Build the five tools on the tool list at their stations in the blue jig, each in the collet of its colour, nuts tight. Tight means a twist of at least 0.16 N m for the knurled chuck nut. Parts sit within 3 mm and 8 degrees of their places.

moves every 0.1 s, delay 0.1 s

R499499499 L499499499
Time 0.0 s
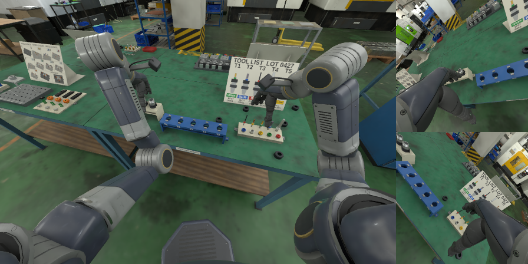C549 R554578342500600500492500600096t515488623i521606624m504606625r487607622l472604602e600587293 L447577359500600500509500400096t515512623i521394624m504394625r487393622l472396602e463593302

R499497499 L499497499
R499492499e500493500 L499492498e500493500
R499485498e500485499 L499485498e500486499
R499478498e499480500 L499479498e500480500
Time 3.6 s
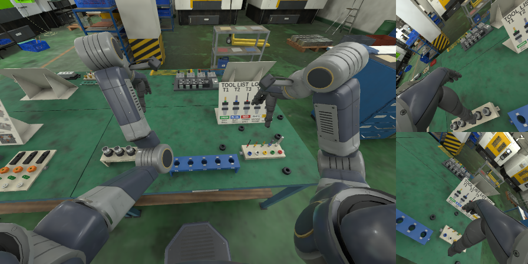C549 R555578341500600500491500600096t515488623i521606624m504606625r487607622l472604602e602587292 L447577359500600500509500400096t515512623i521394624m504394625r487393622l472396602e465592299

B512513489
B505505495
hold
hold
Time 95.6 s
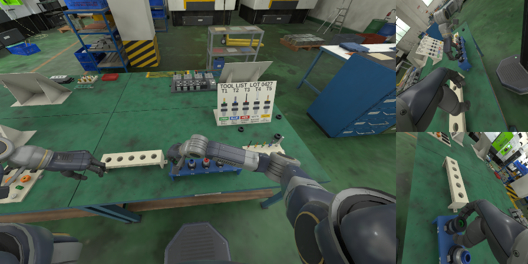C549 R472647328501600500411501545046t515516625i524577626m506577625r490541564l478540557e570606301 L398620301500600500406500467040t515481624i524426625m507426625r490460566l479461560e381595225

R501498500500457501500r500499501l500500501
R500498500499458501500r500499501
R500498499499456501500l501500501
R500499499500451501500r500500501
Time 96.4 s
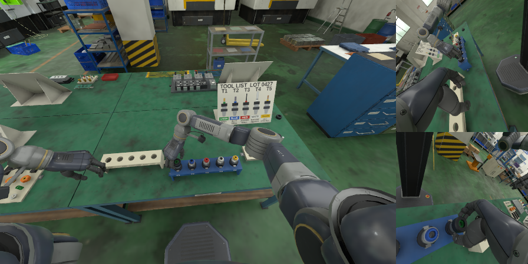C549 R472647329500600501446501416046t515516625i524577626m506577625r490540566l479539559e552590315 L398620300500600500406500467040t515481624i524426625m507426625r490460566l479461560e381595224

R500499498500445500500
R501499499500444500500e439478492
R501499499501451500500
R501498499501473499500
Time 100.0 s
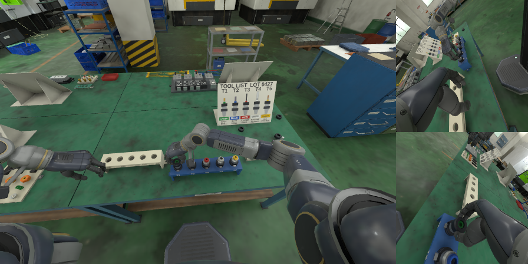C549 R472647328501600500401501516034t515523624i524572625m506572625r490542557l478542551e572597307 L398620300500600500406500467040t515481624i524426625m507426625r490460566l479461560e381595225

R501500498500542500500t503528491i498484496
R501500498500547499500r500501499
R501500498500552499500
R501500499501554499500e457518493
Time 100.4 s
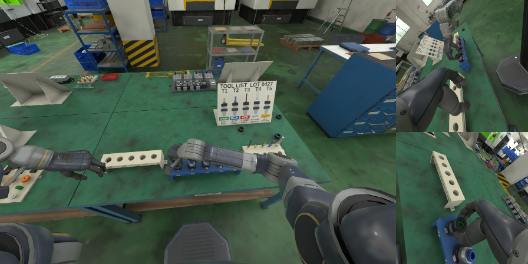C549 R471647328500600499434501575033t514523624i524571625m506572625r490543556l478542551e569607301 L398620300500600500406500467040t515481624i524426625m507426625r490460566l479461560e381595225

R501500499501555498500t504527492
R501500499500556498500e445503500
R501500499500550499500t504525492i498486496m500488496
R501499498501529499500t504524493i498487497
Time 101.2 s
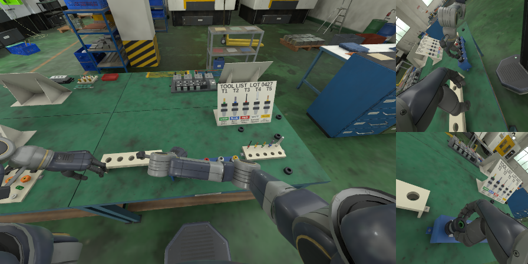C549 R471647328500600500528500596034t515523624i524571625m506572625r490543556l478542551e540612298 L398620301500600500406500467040t515481624i524426625m507426625r490460566l479461560e381595225

R501499498500499500500t500505499i500497499m500498499
R501499499500498500500t499499500i500501500m500501500
R501500499500498500500t499498500i500502500m500502500
R501499499500494500500t500497500i500503500m500503500
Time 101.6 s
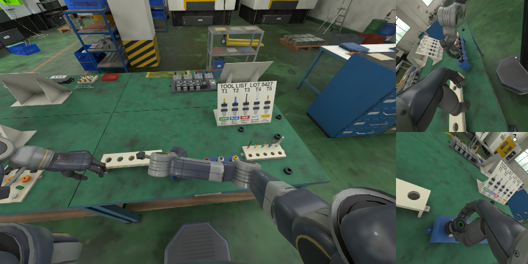C549 R471647328500600500526500596037t515521624i524573625m505573625r490543556l478542551e541612298 L398620301500600500406500467040t515481624i524426625m507426625r490460566l479461560e381595225

R502500499500475500500t500495500i500504500m500504500r500500501e525501503
R502500499499456500500m500504500r500497503l500500503
R503499499499447500500i499502500m501502500r500498506l500499504e550496501
R503499499500445501500t500499500m501500500l501497504
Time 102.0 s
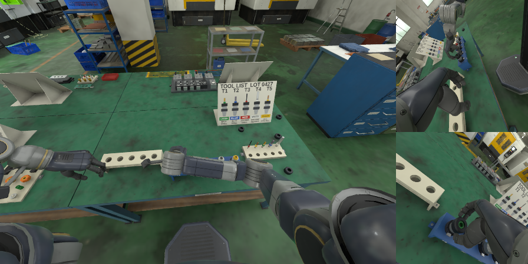C549 R472647328501600499480501598046t514517624i524577625m506577625r490541558l478542552e551612299 L398620301500600500406500467040t515481624i524426625m507426625r490460566l479461560e381595225

R502500499500446501500r500500503l501498505e544482507
R501499499500448501500t501501500r500500502l500500503
R501499500500452501500r500500502l500500503
R501499500500456501500r500500502
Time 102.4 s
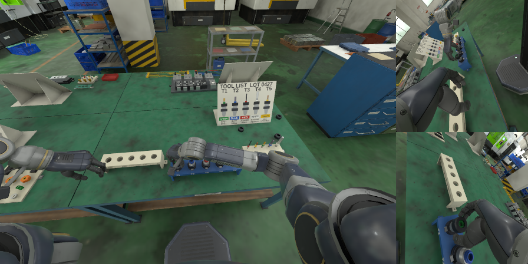C549 R471647328502600500415501553046t515516624i523577625m506577625r490540562l478540558e569605302 L398620301500600500406500467040t515481624i524426625m507426625r490460566l479461560e381595225

R501499500500459501500r500500502
R502499501499460501500r500500502l501500501
R501499501499459501500r500500502
R500498500500456501500
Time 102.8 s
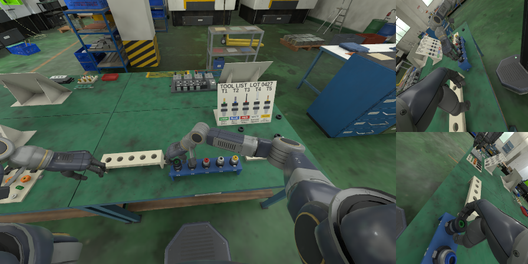C549 R472647328501600500400501492045t515517624i523577625m506577625r490540565l479539559e572595309 L398620300500600500406500467040t515481624i524426625m507426625r490460566l479461560e381595225

R501499499500453500500
R501499500500450500500
R500499500500446500500e447480515
R500499499500445500500
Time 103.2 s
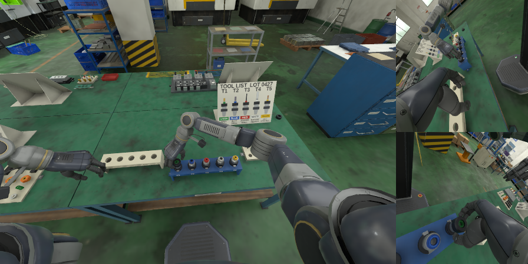C549 R472647329500600501432501426045t515517624i523577625m506577625r490540566l479540559e557591314 L398620300500600500406500467040t515481624i524426625m507426625r490460566l479461560e381595225

R500499499500445500500
R500500499500445500500e436479496
R501500499501444500500
R502498499501455500500
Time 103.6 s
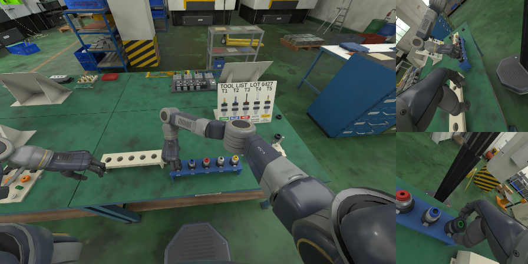C549 R471647328499600500511500401045t515517624i523577625m506577625r490540566l479540559e531582316 L398620300500600500406500467040t515481624i524426625m507426625r490460566l479461560e381595224

R502499499500478499500
R503500500501494499500
hold
hold
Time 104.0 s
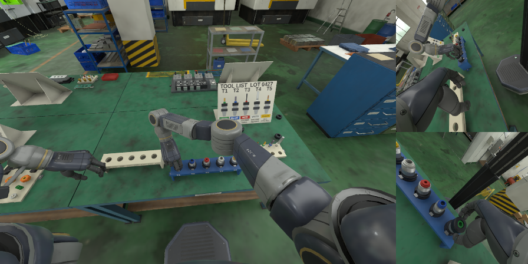C549 R472647329499600500541500409045t515517624i523577625m506577625r490540566l479540559e520579314 L398620301500600500406500467040t515481624i524426625m507426625r490460566l479461560e381595225

Rt500505500i500495500m500495500
hold
Ri500495500m500495500
Rt500504500i500499500m500499500
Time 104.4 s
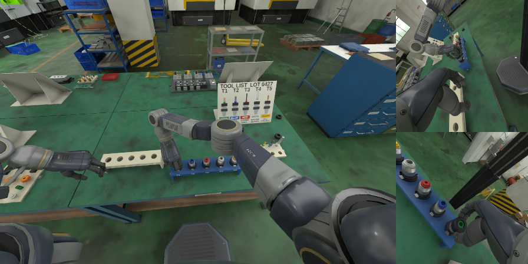C549 R471647329500600500540500409038t515520624i524573625m507574626r490540566l479540559e520579314 L398620300500600500406500467040t515481624i524426625m507426625r490460566l479461560e381595225

Rt500506499i500496499m500496499
Rt502524493i499488497m499488496r500500498l500500498
Rt504539484i498479494m499480492r500500497
Rt504542482i497478493m499478491l500500497
R501499498500511500500i497477493m499478491r500500497
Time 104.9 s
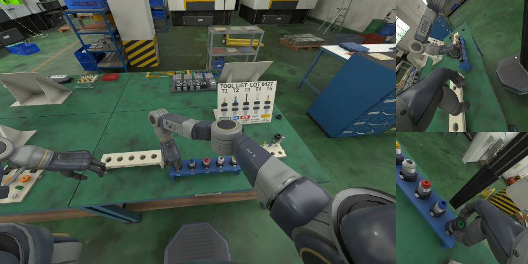C549 R471647329500600500540500408033t516524624i524572625m506572625r490540564l479540558e520579314 L398620300500600500406500467040t515481624i524426625m507426625r490460566l479461560e381595225

R502499498500533500500t504538485i497478494m499479492r500500497l501500498e528507508
R502500499500549501500t503535487i498480495m500480493l501501498
R502500499500554501500t502531489i498483496m500484494r500500497l501501498e557518507
R502500499500555500500t502526492i499486497m500486496l500500498
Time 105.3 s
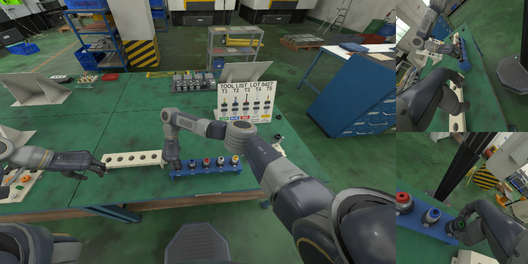C549 R472647329500600501487501401033t516524624i524571625m506572625r490540561l479540555e532582317 L398620300500600500406500467040t515481624i524426625m507426625r490460566l479461560e381595225

R501500499500556500500t502522493i498488497m500488496r500501497l500500498e560519495
R501500499500555500500t502519495i499489498m500489497l500500498
R502500499500552500500t501518496i498490498r500501498l500501498
R502500499500550500500e540510486
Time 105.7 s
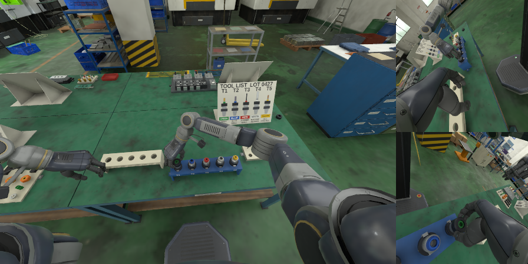C549 R472647328501600500417501444034t515523624i524571625m507572625r490541558l479540553e558590315 L398620300500600500406500467040t515481624i524426625m507426625r490460566l479461560e381595225

R501500499500547500500t502520495r499501499l500501499e530513484
R502500499501544500500t502522494i499489497l500501499e519519482
R502500499501542500500r500501499
R501500499500542500500t503523494i499488497m500488496r500501499
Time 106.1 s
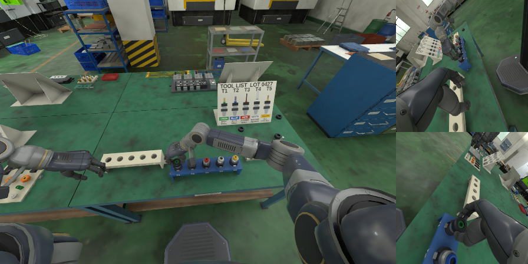C549 R472647328501600500401501511034t515523624i524571625m506572625r490542557l478542551e571597307 L398620301500600500406500467040t515481624i524426625m507426625r490460566l479461560e381595225

R501500499500543500500t503525493i498487497m500487496
R501500499500547500500m499486495
R501500499500552499500r500501500
R501500499500554499500
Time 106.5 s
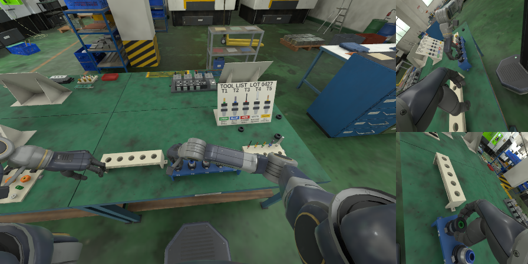C549 R471647328500600499431501572034t515523624i524571625m506572625r490542556l478542551e569607301 L398620301500600500406500467040t515481624i524426625m507426625r490460566l479461560e381595225

R501500499501555499500e452511496
R501500499501556499500
R501500499500553499500e447498501
R502500498500534499500
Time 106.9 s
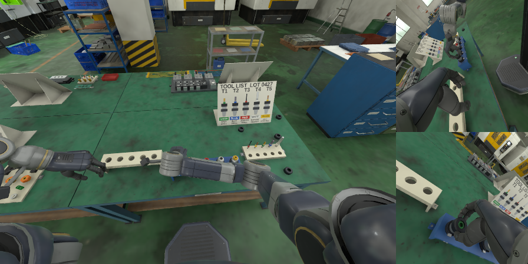C549 R471647328499600499508501600034t515523624i524571625m506572625r490543556l478542551e549614297 L398620301500600500406500467040t515481624i524426625m507426625r490460566l479461560e381595225

R502500498500513499500i498488497m500488496
hold
R502499498500500499500
hold
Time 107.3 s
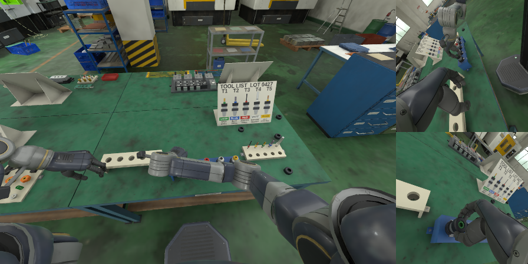C549 R471647328499600499528501596034t515523624i524571625m506572625r490543556l478542551e541613297 L398620301500600500406500467040t515481624i524426625m507426625r490460566l479461560e381595225

Rt502520495i499490498m500490497
R501500498500499500500t501508498i500496499m500496499
Rt500499500i500501500m500501500
R502500499500498500500t500498500i500502500m500502500
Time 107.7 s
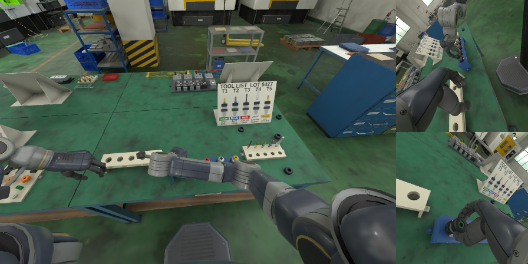C549 R471647328500600500528500596035t515522624i524572625m506573625r490543556l478542551e541613298 L398620300500600500406500467040t515481624i524426625m507426625r490460566l479461560e381595225

R501500499500495500500t500497500i499503500m500503500
R501500499500479500500t500496500i500504500m500504500
R502500499500459500500t500496500i500504500r500500503l500500502e539501502
R503499499500449500500i500502500m500501500r500500504l501498505
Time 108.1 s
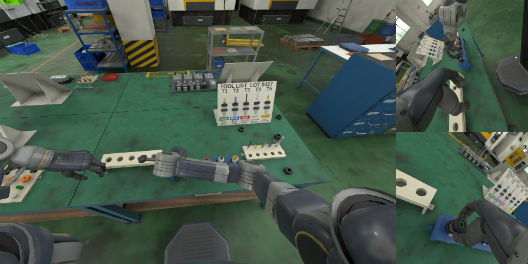C549 R471648328500600499504501600043t515518624i524576625m506576625r490543556l478542551e545614298 L398620301500600500406500467040t515481624i524426625m507426625r490460566l479461560e382595225

R503498500500446500500r500496505l500498503e549492502
R502499499500446501500r500498506l501498505
R501499499500447501500r500500503l500499504e537476512
R500499500500450501500r500501503
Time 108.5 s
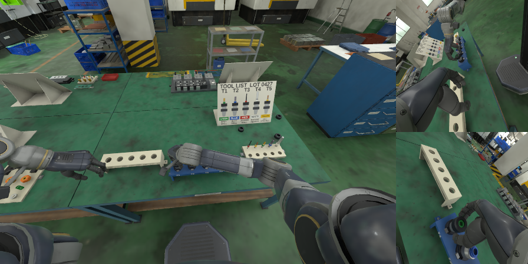C549 R471648328501600500429501571046t515516624i524577625m506577625r490540563l479540556e565610299 L398620301500600500406500467040t515481624i524426625m507426625r490460566l479461560e381595225

R501499501499455501500r500500502
R501498501499457501500l500500501
R501498501500458501500
R501498500500458501500r500499501
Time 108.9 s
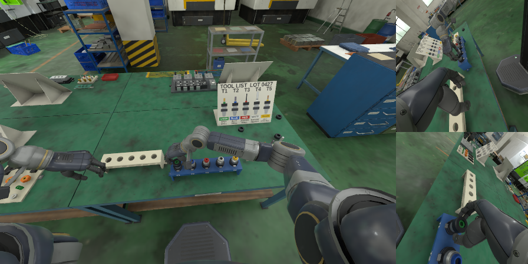C549 R472648328502600500400501509046t516516624i523577625m506577625r490541565l478539559e572598306 L398620301500600500406500467040t515481624i524426625m507426625r490460566l479461560e381595225

R501498500499455501500
R500498500499450500500
R500499500500447500500
R500499500500446501500
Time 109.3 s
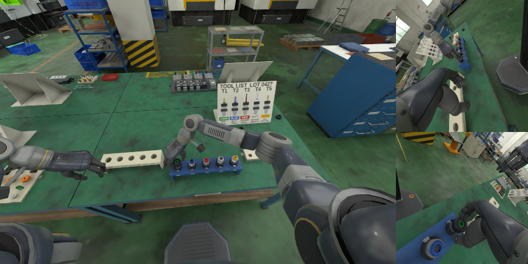C549 R472647328501600500420501440046t516516624i523577625m506577625r490540566l478539559e562593313 L398620300500600500406500467040t515481624i524426625m507426625r490460566l479461560e381595225

R500499499500445501500e441477511
R500499499500444500500
R501499499501444500500
R501499499501445500500
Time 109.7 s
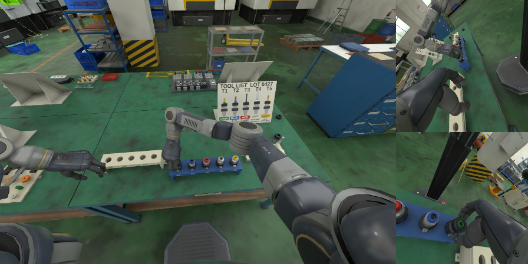C549 R471647328499600500492500400046t516516624i523577625m506577625r490540566l478539559e537584317 L398620300500600500406500467040t515481624i524426625m507426625r490460566l479461560e381595224

R501499499501458499500
R502499499501480499500
R503500500
hold
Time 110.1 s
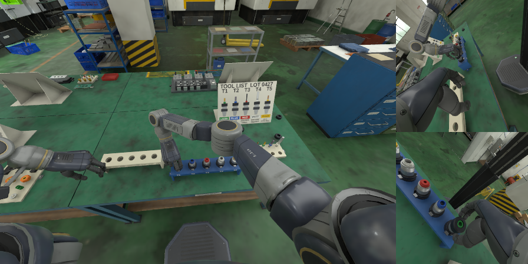C549 R472647329499600500540500408046t516516624i523577625m506577625r490540566l478539559e521579314 L398620300500600500406500467040t515481624i524426625m507426625r490460566l479461560e382595225

hold
R501500499500500500500
R500499498t499504500i500496500m500495500
Rt499505500i500495500
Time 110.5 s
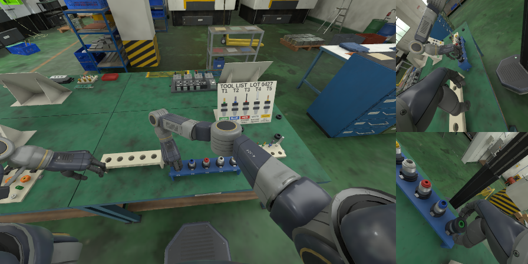C549 R471647329500600500540500408046t515516624i523577625m506577625r490540566l478539559e520579313 L398620300500600500406500467040t515481624i524426625m507426625r490460566l479461560e381595225

Ri500495500m500495500
Rt500504500i500499500m500495500
Rt500504500m500499500
Rt501507499i500495499m500496499
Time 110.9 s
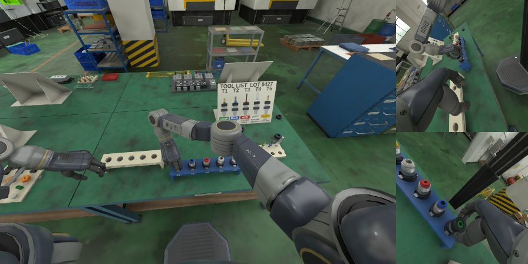C549 R471647329499600500540500408037t515521625i524574626m506572626r490540566l478539559e520579314 L398620301500600500406500467040t515481624i524426625m507426625r490460566l479461560e381595225

Rt502524493i499486497m500488495r500501498l501500498
Rt504538485i498479494m499480491r500500497
R502500499500504500500t505538485i498479494m499479492l501501497e501497501
R503500499501523500500t505536486i497479494r500500497e519501508
R503500499501544500500t505534487i497480495m500481493r500500497l501500498
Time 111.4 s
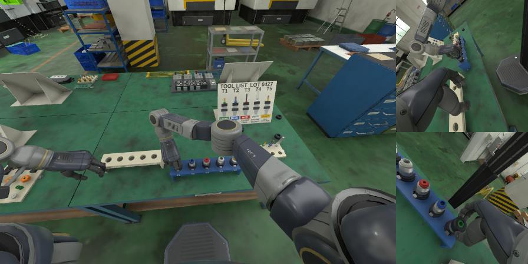C549 R471647329500600500533500406033t514524624i524572625m505571625r490540563l479540557e520579314 L398620300500600500406500467040t515481624i524426625m507426625r490460566l479461560e381595225

R503500499500554501500t504531489i498482495m500483494l500500498
R503500499500556501500t503527491i499485496m501486495r500500497l500500498e560521504
R503500499500556500500t503524493i499487497m501488496l500500498
R503500499500556500500t504521495i498488498m500489497r500501497l500501498
